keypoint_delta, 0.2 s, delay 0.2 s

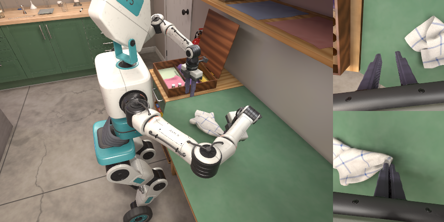R 286 768 679, -12 92 38, 19 40 -90, 2. L 130 703 969, -1 100 0, 58 1 -81, 33. Base. Camera 812, -1 66 75, 100 1 0

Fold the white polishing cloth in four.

R500501499500501497499497505 L528525423506500502499502496 B500500500
